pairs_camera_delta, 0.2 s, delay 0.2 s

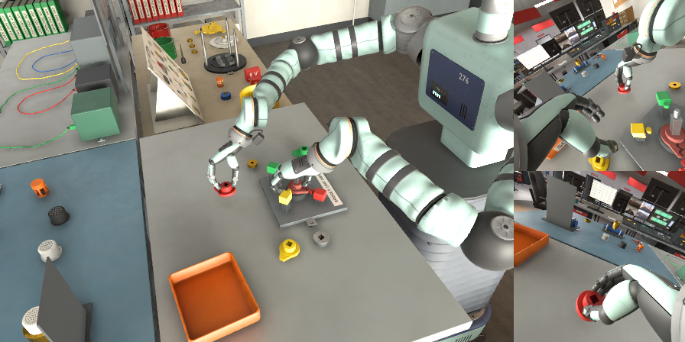R -82 34 1026, 11 95 30, -99 12 -3, 24, tips 14 20 105, 20 56 105, 5 57 105. L 79 31 887, 3 52 85, 99 -13 5, 42, tips 12 -12 104, 20 -67 105, 6 -66 105. Base. Camera 754, -7 -76 -65

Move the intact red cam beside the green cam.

R: position x=+47 y=-38 z=+48 rotation rx=-3.0 ry=-28.9 rz=-24.9 grip=-17 thumb thumb_x=+2 thumb_y=+30 thumb_z=-12 index index_x=-2 index_y=-16 index_z=-5 middle middle_x=-1 middle_y=-13 middle_z=-6 | L: position x=+15 y=-69 z=+72 rotation rx=+4.7 ry=+3.9 rz=+3.5 grip=-1 thumb thumb_x=+0 thumb_y=+0 thumb_z=+0 index index_x=+0 index_y=+0 index_z=+0 middle middle_x=+0 middle_y=-1 middle_z=+0 | base forward=+0 left=+0 turn_left=+0.0
